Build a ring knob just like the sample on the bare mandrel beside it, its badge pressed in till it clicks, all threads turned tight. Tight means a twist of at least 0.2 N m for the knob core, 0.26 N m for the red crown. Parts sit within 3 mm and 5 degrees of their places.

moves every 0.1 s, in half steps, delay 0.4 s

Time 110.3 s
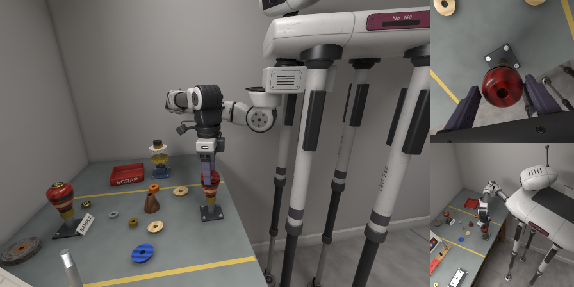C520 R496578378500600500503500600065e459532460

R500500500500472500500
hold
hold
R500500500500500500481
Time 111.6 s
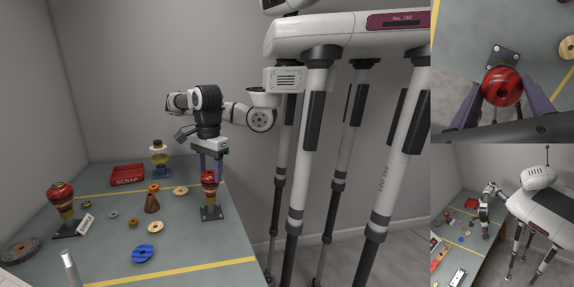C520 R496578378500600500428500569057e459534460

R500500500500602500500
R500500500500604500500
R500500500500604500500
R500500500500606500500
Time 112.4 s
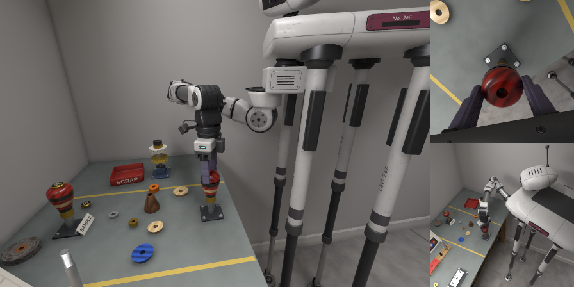C520 R496578378500600500534501594057e462522463

R500500498500606500500e500500502
R500500498498606500500e496510499
R500500498498606500500
R498500498500604498500e500500500
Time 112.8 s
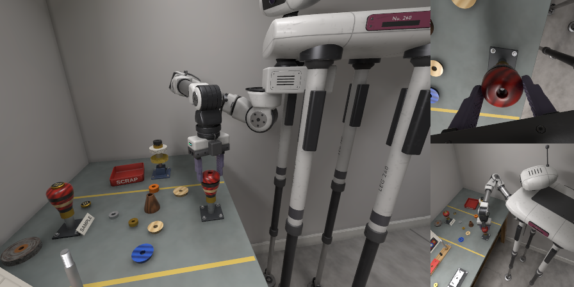C520 R496578378499600500590501543057e465513464

R498500498500604498500e500504500
R498500498498606500500e496514499
R498500498498606500500e500504502
R498500498500606500500e500498502
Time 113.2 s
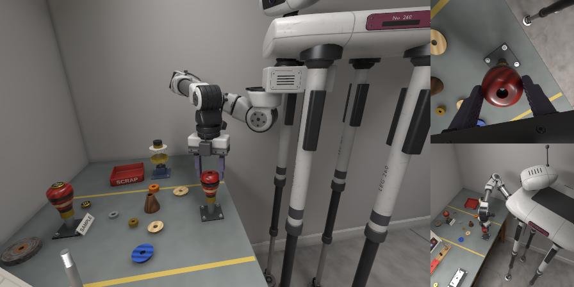C520 R496578378499600500594500467057e465512464

R498500498500606500500e500500502
R498500498500606500500e498504502
R498500498500606500500e498504502
R498500500500606500500e506488503
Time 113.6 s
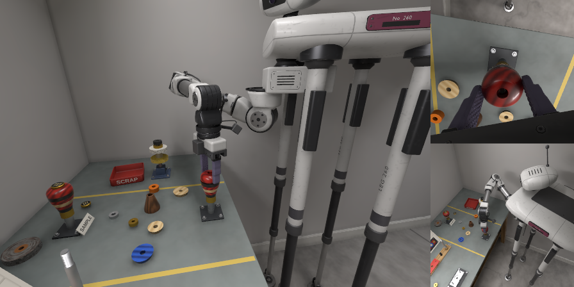C520 R496578378500600500545500411057e465513463

R498500500500598500500
R498500500500586500500
R498500500500560500500
R498500500500528500500
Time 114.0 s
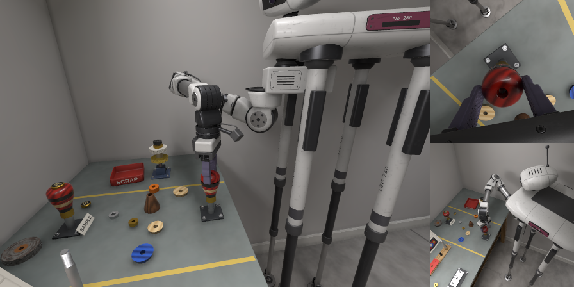C520 R496578378500600500469500405057e465513463

hold
hold
R498500500500500502510
R498500500500500500508e498506498
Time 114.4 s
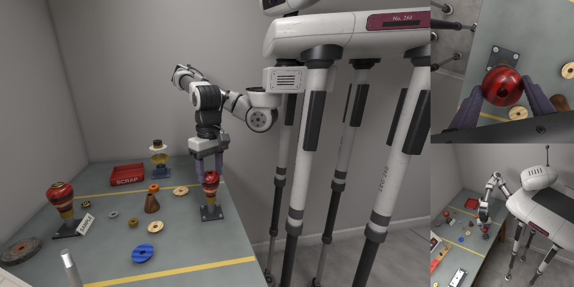C520 R496578378500600499425500434057e468506464

Re498506498
hold
hold
hold
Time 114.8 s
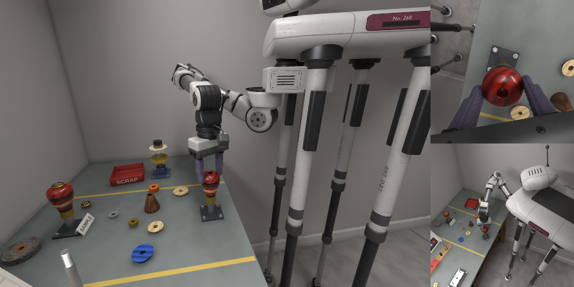C520 R496578378500600499424500435057e468506464

R500500500500494500500
R500500500500470502500
R500500500500440502500
R502500500500416500500e481542495
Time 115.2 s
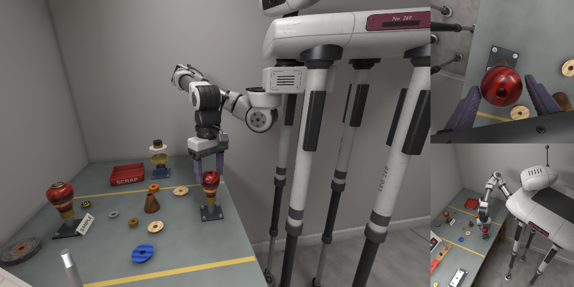C520 R495578378500600499424500435065e468506464

R500500500500402500500
R500502500500396500500
R500502500500396500500
R500500500500396502500e485546494
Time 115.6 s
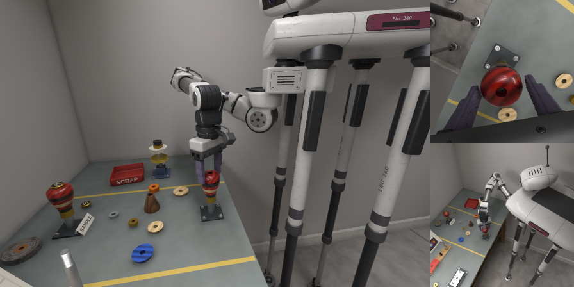C520 R496578378500600499446499416065e467509464

R500500500500396502500
R500500500500394500500
R498500500500394500500
R500500502500396500500e489546490
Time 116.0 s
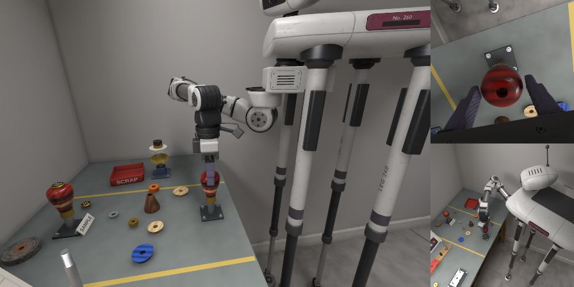C520 R496578378500600499519499402065e463519463

R500500502500396500500
R500500500500394502500e497514495
R500500500500394502500e500496502
R500500500500396500500
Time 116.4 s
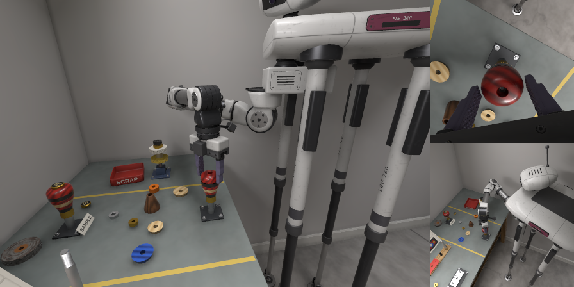C520 R495578378500600499583500444065e460528462

R500500500500396500500e502494502
R500502500500396500500e502492502
R500500500500394500500e500500500
R500500500500394500500e502494500
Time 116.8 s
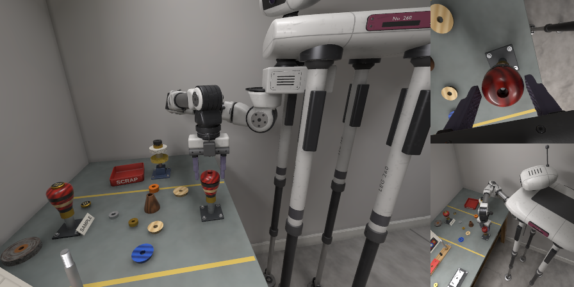C520 R496578378500600499596501527065e459534460

R500500500500396500500
R500500500500396500500e500500500
R500500500500394500500e500496502
R500500500500394500500
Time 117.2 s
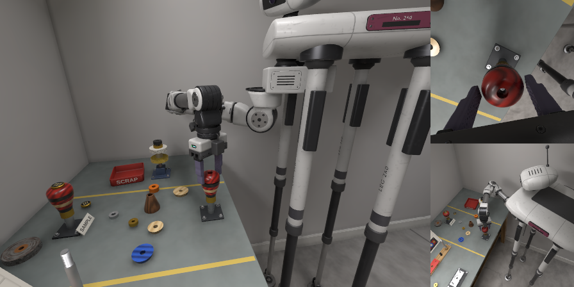C520 R496578378500600499558501582065e459533460

R500500500500398500500e502492502
R500500500500408500500
R500500500500424500500e498506500
R500500500500456500500
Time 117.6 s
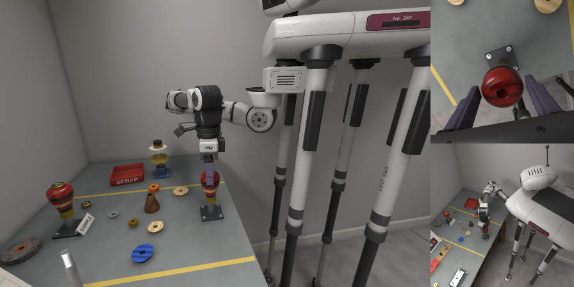C520 R496578378500600500484500599065e459532461

R498500500500484500500
R500500500
R500500500500500500481
hold
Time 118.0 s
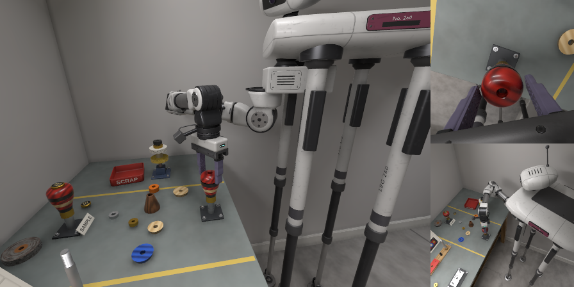C520 R496578378500600499430500571065e459533460

hold
hold
hold
hold
R500500500500506500500
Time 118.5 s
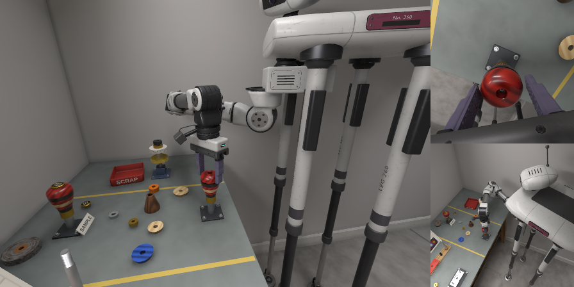C520 R496578378500600500428500569065e459533460

R500500500500532500500
R500500500500560500500
R500500500500584500500
R500500500500598500500
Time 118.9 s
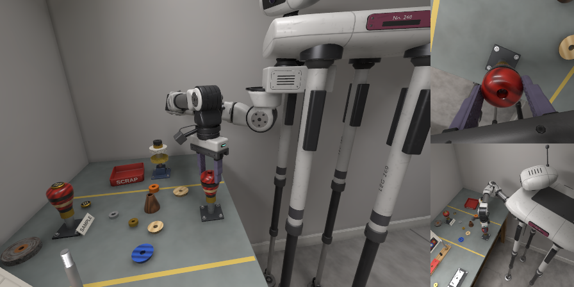C520 R496578378500600499428500570056e459533460

R500500500500604500500
R500500500500604500500
R500500500500606500500
R500500498500606500500
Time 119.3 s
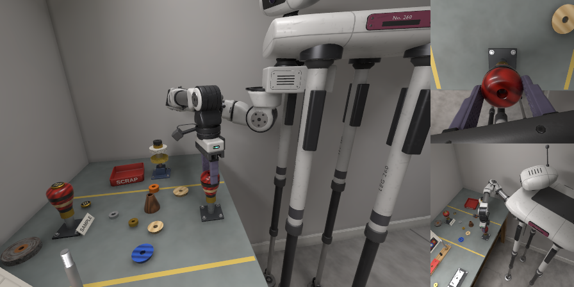C520 R496578378500600499469501595056e460529461

R500500498500606500500
R500500498500604500500e512468502
R500500498500604500500e502494498
R500500498500606498500
